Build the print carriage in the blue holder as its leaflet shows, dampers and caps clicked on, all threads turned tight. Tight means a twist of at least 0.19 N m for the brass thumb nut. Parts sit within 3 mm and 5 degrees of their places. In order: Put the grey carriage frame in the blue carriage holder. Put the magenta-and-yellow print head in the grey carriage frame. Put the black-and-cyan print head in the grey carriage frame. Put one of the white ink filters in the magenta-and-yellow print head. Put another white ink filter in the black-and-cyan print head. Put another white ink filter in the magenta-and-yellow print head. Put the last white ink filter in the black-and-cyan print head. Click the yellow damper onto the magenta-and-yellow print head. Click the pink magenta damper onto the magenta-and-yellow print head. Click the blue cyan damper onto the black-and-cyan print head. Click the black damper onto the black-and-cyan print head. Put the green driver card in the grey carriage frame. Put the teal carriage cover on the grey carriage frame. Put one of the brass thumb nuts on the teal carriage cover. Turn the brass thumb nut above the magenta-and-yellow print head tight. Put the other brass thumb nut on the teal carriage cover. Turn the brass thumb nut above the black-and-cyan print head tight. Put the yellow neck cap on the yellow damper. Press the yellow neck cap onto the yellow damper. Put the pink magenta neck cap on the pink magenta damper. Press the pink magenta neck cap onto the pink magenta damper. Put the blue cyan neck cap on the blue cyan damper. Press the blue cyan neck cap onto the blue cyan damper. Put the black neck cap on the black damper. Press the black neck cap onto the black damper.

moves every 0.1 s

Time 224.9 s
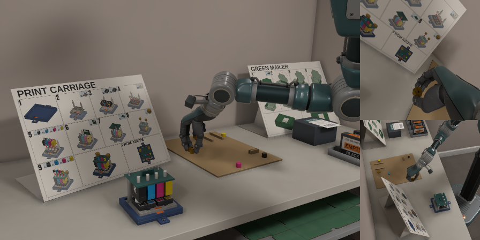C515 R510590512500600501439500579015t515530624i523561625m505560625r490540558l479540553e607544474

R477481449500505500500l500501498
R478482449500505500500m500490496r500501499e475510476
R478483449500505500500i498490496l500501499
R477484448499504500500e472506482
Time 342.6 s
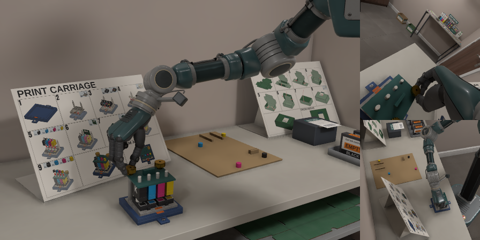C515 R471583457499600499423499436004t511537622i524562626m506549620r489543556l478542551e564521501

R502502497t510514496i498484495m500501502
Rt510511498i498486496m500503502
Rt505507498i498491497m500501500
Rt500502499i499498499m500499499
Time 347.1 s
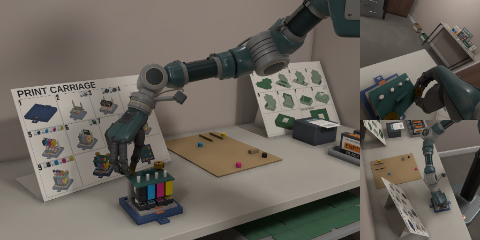C515 R471584456500600500439500420013t510532623i525559624m509560625r490540559l478540553e560519500

R501499498500504500500m499481490l500501498
Rt512535483i496485494m495480490r500501498l500501498
Rt512533485i496486494m494482491r500501498
Rt512529488i497488495m494483492l500501499
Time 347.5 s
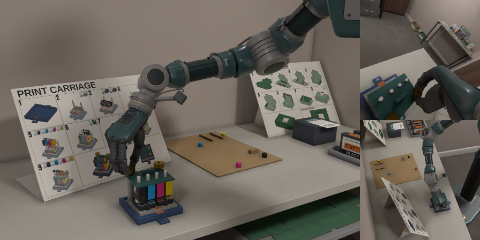C515 R471584456500600500438500421012t509532623i523560624m505559624r490541557l478541551e561519501

R501500499500505500500t513528488m497484492r500501499
R501500498500510500500t513527489i498485495m502490495r500502499
R501500498500509500500i497485494m502492496
Rt513527489
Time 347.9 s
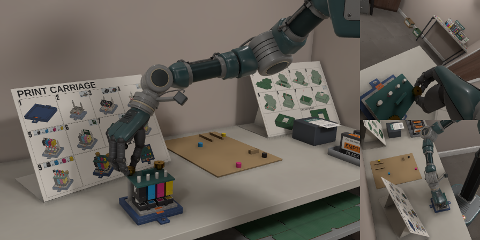C515 R471584456500600499431499428011t510533623i525562625m506557624r490543556l478542551e562519502

hold
Rt513525490
R502500497501501500500
R502500497501505500500
R502500497500510500500t514525490
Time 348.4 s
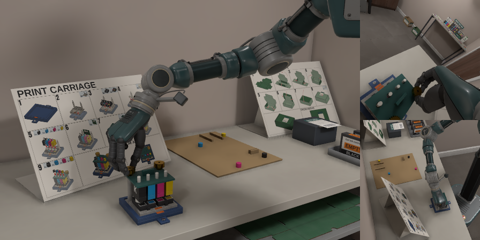C515 R471584456499600500429500430011t511533623i525562625m506557624r490543556l478542551e563519502

R502500498500509500500
hold
Rt515525489
hold
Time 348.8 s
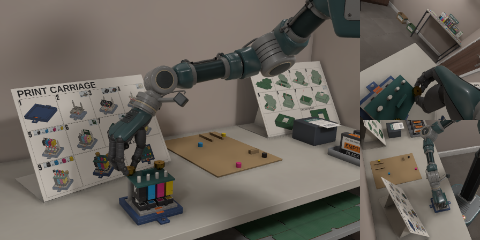C515 R471584456499600500424499435011t511533623i525562625m506557624r490543556l478542551e564520502

R502501498500501500500t516526488i496484493
R502501498500506500500t516528488i496483493m499490495
R501501498500511499500t516529487i496482493m499489495
R501500497500509499500t516531485i496480492m500488494
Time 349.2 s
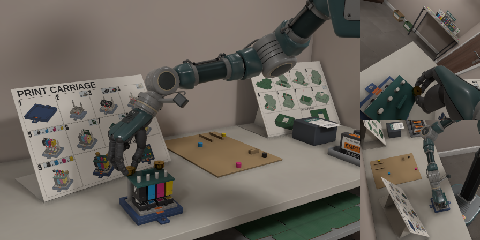C515 R471584457499600500419499441011t511533623i524562625m505556623r490543556l478542551e565521502

Rm501490495
R501501497501502500500
Rt517530486
R502501497t516529487i496480492m499491495
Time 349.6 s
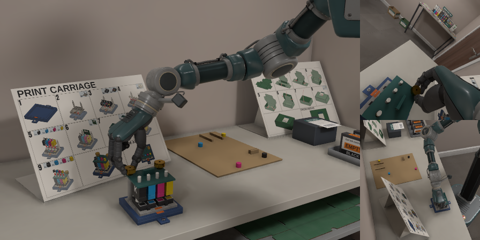C515 R471583457499600500417499445006t515535622i524563625m506549620r490543556l478542551e565521502

Rt512523490i497481493m499498499
Rt510520491i497484494m500502501
Rt508514495i498488496
Rt503505499i500496499m501500500
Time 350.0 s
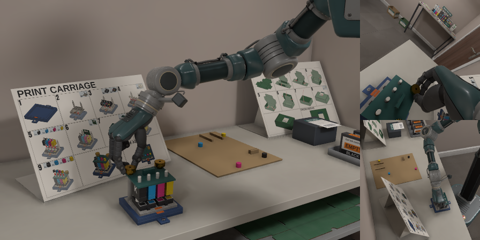C515 R471583457499600500417499445005t516536622i523564625m506548619r490543556l478542551e566521502

Rt500499500i501500500m500499499
Ri500501500m500500499
Rt502499500i500502500m500502500
Rt503499500i500502500m500503501
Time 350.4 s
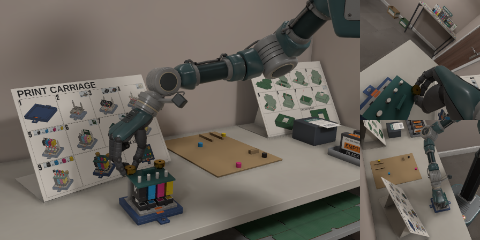C515 R471584457499600500417500445009t514532623i524566626m506547618r490543556l478542551e565521501

Rt503495500i500505500m500510503r500499501l500499501
Rt502492501i500506500m500520506r500499502
Rt501491501i500503500m500525506r500498506l501498505
Rt499495501i499500500m500522505r500499504l501499503
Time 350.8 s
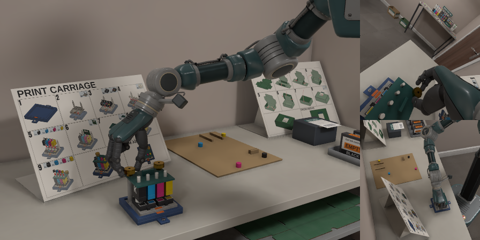C515 R471584456500600500417500445029t516525624i524571626m506566624r490542558l478541553e565521501

Rt499499501i500499500m500508502r500497505l501499506
Ri500499500m501498501r500498504
Rm501494500l500499504
hold
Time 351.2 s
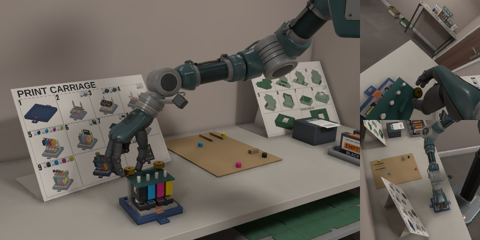C515 R471584456500600500417500445032t515524625i524570626m507572626r490539564l479539558e566521501

Rr500501501
Rr500501501
Rr500501501
R501499499
R501493499r500500501
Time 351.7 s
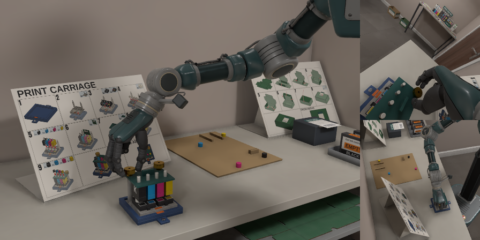C515 R472584456500600500417500445031t515524625i524570626m507570626r490540565l478539559e566521501

R502487500
R506483509500501500500
R511484520500503500500
R518490533500508500500
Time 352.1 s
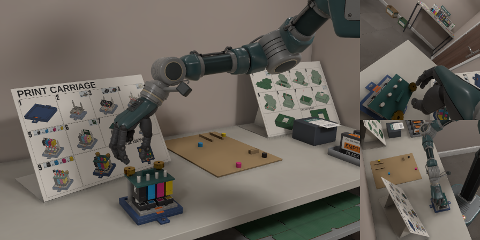C515 R475577462500600500415500447031t515524625i524570626m507570626r490540566l478539559e569519505

R523497541500514500500
R524501544500518500500
R523503542500519500500e533490513
R522505541500519500500
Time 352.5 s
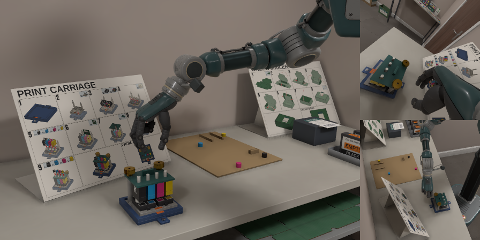C515 R485578481500600500404500471031t515524625i524570626m507570626r490540566l478539559e584515511

R522505541500519500500
R523506541500520500500
R523505542500520500500
R523505542501519500500
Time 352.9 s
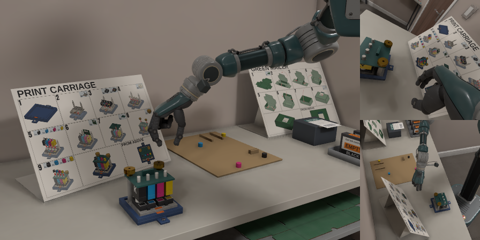C515 R495581499500600499400500500031t515524625i524570626m507570626r490540566l478539559e597512514

R522505542501519500500
R522506541500519500500
R523506541500520500500
R523505542501520500500
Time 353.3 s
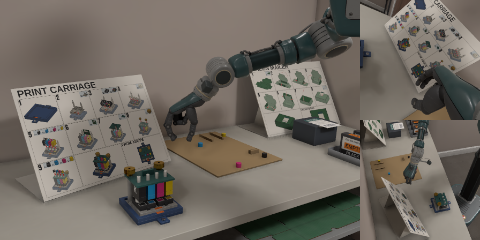C515 R505583517499600499404500528031t515524625i524570626m507570626r490540566l478539559e606509514

R523505542501519500500
R522505541500519500500
R522505541500519500500
R522505541501520499500
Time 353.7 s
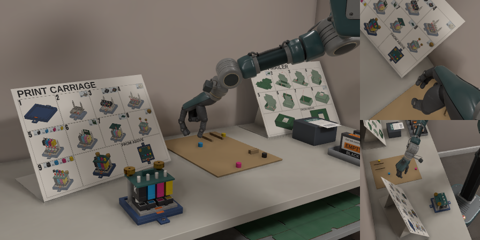C515 R514586535499600499416500554031t515524625i524570626m507570626r490540566l478539559e612507514

R523505542501520499500e505496501
R523505542501519500500
R523505542501519500500
R522505541500520500500
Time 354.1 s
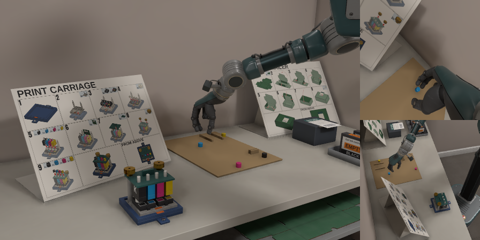C515 R524588554500600500435500576031t515524625i524570626m507570626r490540566l478539559e614506514

R522505541500520500500
R523505541501519500500
R523506541501519500500
R522506541501519500500
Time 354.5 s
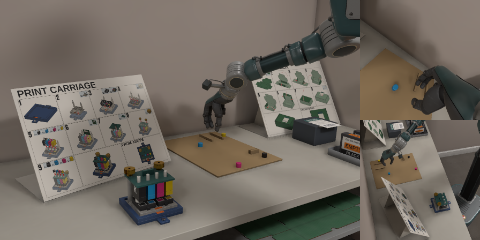C515 R534591572500600500459500591031t515524625i524570626m507570626r490540566l478539559e613508514

R522507540500519500500
R522508540501517500500
R521510537501515500500
R517512530501510500500
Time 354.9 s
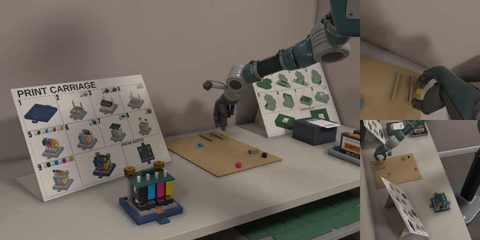C515 R543596589500600500482500598031t515524625i524570626m507570626r490540566l478539559e606512513

R513513522501505500500
R507511511
R502508502
R500504498
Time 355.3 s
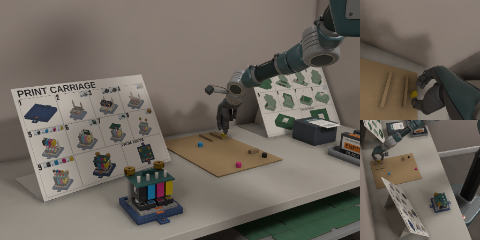C515 R545601593500600500484500599031t515524625i524570626m507570626r490540566l478539559e599514512

hold
hold
R501498498
R501499498t500501500i500499500m500499500
R501501498t500507499i500496499m499496499r500500499
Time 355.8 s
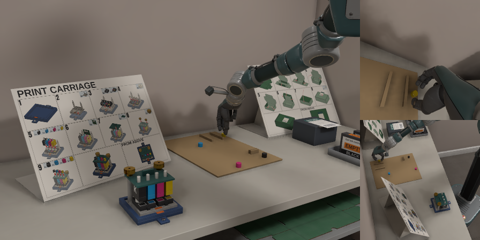C515 R546601593500600500484499599030t515524625i524569626m507570626r490540566l478539559e599515512

R501504498t500502500i500498500m500498500r499500500
R501506498m500499500
R501506498
R501504497
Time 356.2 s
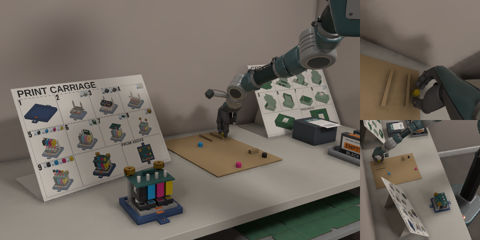C515 R546604593500600500484500599026t515526625i524568626m506568625r490540566l478539559e597516511

R501502497
hold
hold
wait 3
R501497498
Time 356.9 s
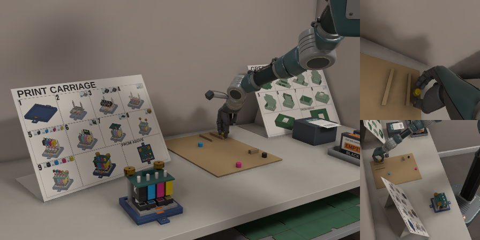C515 R546604593500600500484499599027t515526625i524568626m506568625r490540566l478539559e596516511

hold
hold
hold
Rt500506500i500494500m500495500
hold
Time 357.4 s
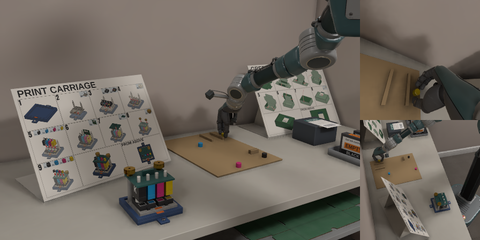C515 R546604593500600501484499599021t515529625i524565626m506565626r490540566l478539559e597516511

Ri500494500m500494500
Rt500505500i500494500m500494500
Rt500505500i500494500m500494500
Rt500505500i500493500m500494500
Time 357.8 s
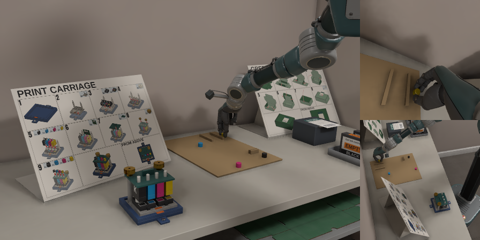C515 R546604593500600501484499599011t515533625i524559626m507559626r490540566l478539559e597516511

Rt500500499i499499499m500494499
Rt500506498i499496499m500498499
Rt501512496i498495498m500498498r500501498l501501498
Rr501500497
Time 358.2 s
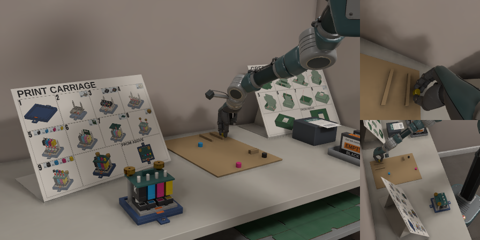C515 R546604593500600500484499599009t515534624i524558626m507557625r490540565l479539558e597516511

R500495497l501501497
R500490497t502509498i499494498r500500497
R498485490m499496499r500500497l500500498e512492506
R494483478r500500497l500500498
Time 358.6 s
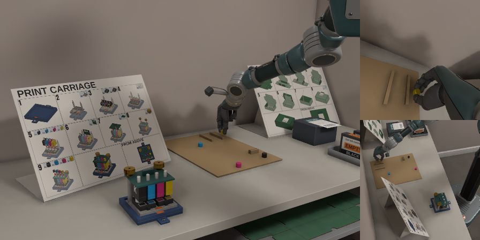C515 R545600591500600501484499599009t515534625i524559626m506557626r490540561l479540556e600514512

R489482466500499499500
R485483456500497499500t502511497i499493498m500496498r500500497l500501498
R483485450500496500500t502512496i499493497l500501498
R482488448499496500500t502513496i498492497r500501498l500501498
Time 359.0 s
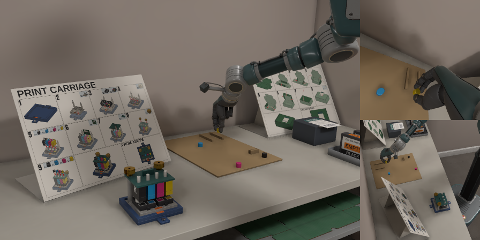C515 R538594573500600501480499598008t515535624i525558626m506557625r490540558l478541553e611511512

R482490448499496500500m500496498r500501498l500501498
R482490448499496500500
R482490448500496500500r499501499e503502498
R482491448500496500500
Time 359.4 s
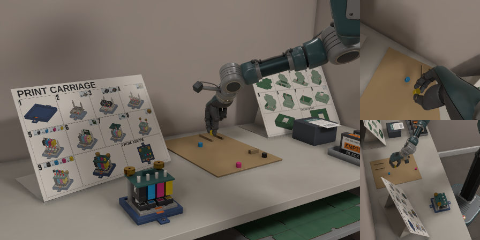C515 R530589551500600501475499597008t515535624i524559626m506557625r490541557l478542551e614512511

R482491449499496500500
R482492448499496500500r500502499
R482491448500496500500
R482491448500495500500
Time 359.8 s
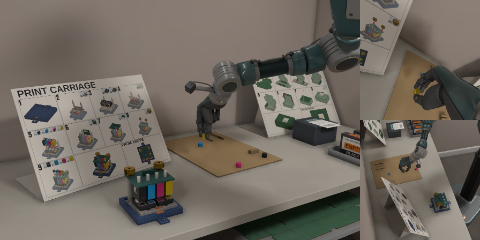C515 R522585530500600501469499595008t515535624i524559626m506557625r490543556l478542551e612517508

R482491448500495500500e488513492
R482491448499496500500e485514491
R482491448499496500500e482517489
R482492448500496500500e481518486
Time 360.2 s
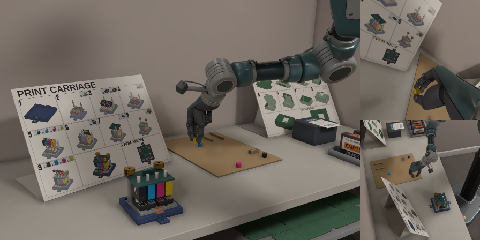C515 R513582508500600500463500593008t515535624i524559626m506557625r490543556l478542551e605524503

R482491449500496500500e479518485
R482491448500496500500e477518483
R483491448500496500500
R482491448500496500500
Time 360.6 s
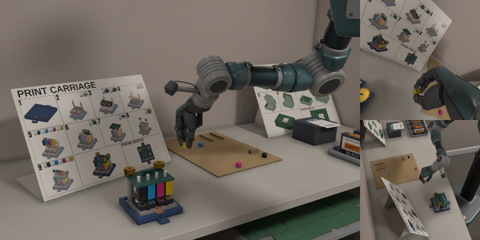C515 R505578487500600500458500591008t515535624i524559626m506557625r490543556l478542551e595532496

R482492448500496500500
R482493448499496500500e470514477
R483495451499496499500e471511478
R485497455500497500500e473510477
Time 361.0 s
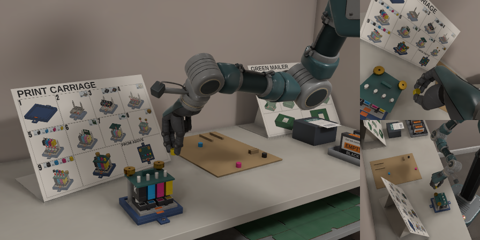C515 R497575466500600500453500588008t515535624i524559626m506557625r490543556l478542551e583538486

R487500461500498500500
R490504469
R494506480500499500500
R498507490
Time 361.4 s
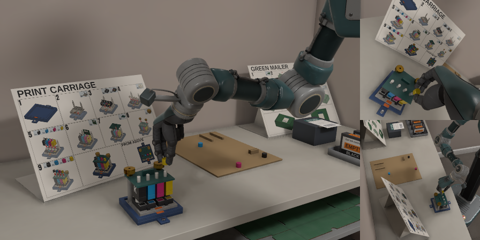C515 R493577455500600500451500587008t515535624i524559626m506557625r490543556l478542551e575542478

R500506497
hold
hold
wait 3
R500501499
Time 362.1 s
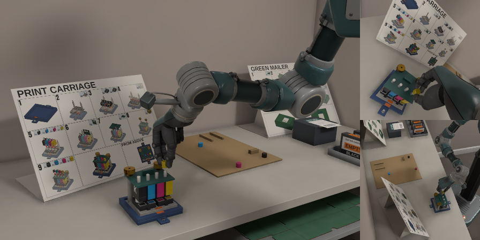C515 R493578455500600500451500587008t515535624i524559626m506557625r490543556l478542551e576542477

hold
hold
hold
R501502499
R501504499
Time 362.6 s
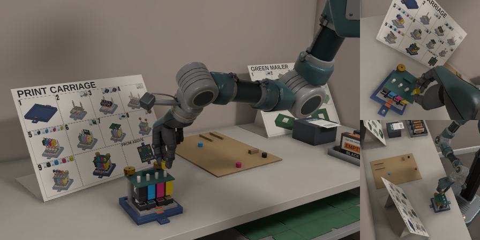C515 R493579455500600500451500587008t515535624i524559626m506557625r490543556l478542551e576542477

R501504499
R501503499
R501503499
R501503499
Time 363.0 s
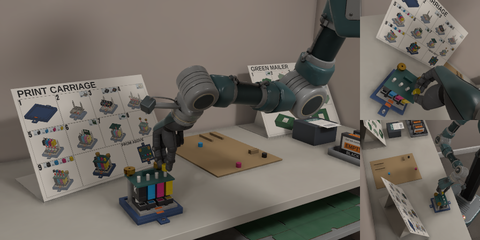C515 R493580455500600500451500587008t515535624i524559626m506557625r490543556l478542551e576542477

R500503499
R500503499
hold
hold
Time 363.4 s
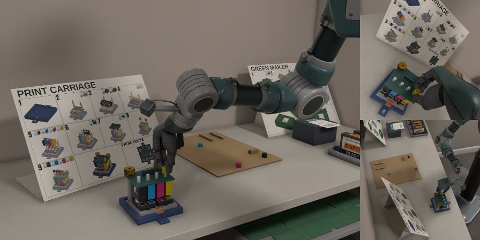C515 R493582455500600500451500587008t515535624i524559626m506557625r490543556l478542551e577542477

hold
R500501498
R500503498
hold
R501501499
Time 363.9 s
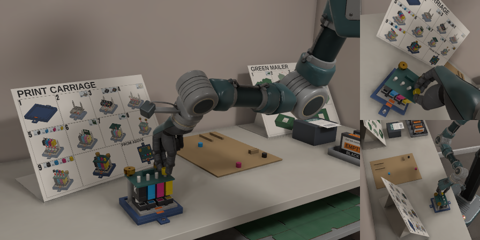C515 R493583455500600500451500587008t515535624i524559626m506557625r490543556l478542551e577543477

Rt501510497m500497498
Rt501508498i499492498m500498499
hold
hold
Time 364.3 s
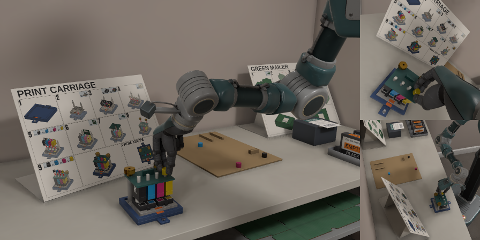C515 R493583455500600500451500587009t514534625i525558626m506557625r490543556l478542551e577543477

Ri498493497
Rt502507498i498495498m500498499
Rt501502500i500499500m500499500
Rt500499500i500501500m500501500
